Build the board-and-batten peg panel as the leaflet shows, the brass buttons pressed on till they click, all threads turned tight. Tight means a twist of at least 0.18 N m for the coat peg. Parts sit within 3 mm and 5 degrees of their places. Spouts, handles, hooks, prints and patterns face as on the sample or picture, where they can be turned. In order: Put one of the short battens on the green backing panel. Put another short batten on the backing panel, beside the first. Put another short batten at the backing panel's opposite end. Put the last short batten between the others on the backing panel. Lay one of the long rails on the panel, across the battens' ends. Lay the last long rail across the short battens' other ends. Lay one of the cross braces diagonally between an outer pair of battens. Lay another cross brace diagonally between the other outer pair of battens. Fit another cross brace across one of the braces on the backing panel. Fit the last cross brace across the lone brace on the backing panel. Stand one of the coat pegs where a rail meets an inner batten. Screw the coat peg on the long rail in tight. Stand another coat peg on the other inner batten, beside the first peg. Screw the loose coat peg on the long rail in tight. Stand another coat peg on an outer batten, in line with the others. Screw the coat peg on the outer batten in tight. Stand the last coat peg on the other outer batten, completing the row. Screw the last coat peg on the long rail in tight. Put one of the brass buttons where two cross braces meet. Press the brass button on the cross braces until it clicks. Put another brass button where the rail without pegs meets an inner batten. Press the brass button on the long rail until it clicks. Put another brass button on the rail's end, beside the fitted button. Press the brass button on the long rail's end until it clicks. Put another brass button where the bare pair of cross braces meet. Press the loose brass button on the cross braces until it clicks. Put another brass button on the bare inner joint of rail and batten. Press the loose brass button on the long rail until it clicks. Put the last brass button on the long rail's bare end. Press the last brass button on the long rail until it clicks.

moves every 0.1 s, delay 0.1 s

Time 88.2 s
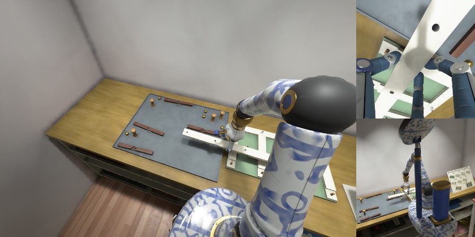C551 R566669344498600497532503595036t500465646i515515643m485515643e557546293

R549501472
R549501471
R550502471
R549503471499500500500
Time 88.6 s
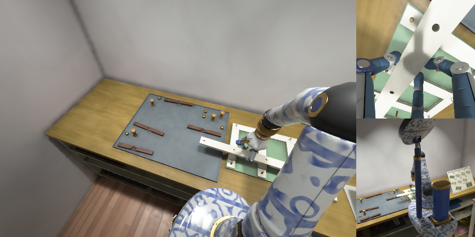C551 R587670332497600496532504595036t500465646i515515643m485515643e566545288

R549504471
R549505472
R547507473499500499500
R543508475
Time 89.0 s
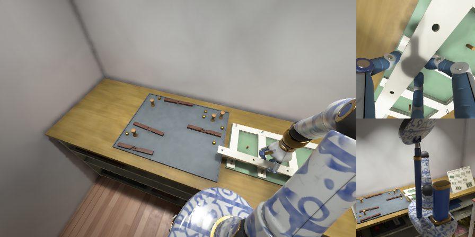C551 R608672320497600496532505595036t500465646i515515643m485515643e576546284

R531511481
R520513488499500500500
R509511495
R503507499
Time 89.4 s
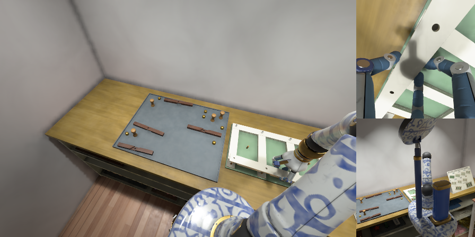C551 R620677313497600494532506595036t500465646i515515643m485515643e584550283

R500502500500500499500
R499500500
hold
hold
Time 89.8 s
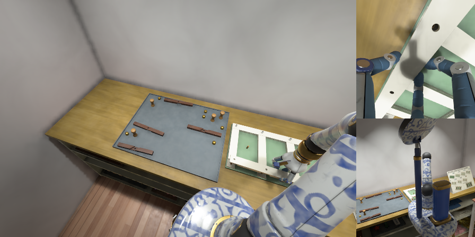C551 R620678313497600494532506595036t500465646i515515643m485515643e585551283

hold
R500501500
R500504500500500499500
R500505500
R499505500499500498500
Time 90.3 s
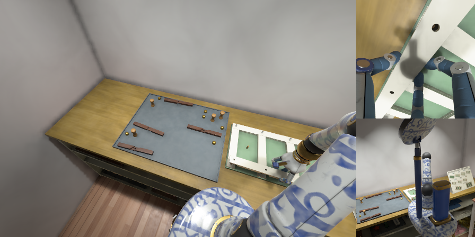C551 R620679313498600494532506595036t500465646i515515643m485515643e585552284

R500505500
R500506500
R500505500500500499500
R500505500
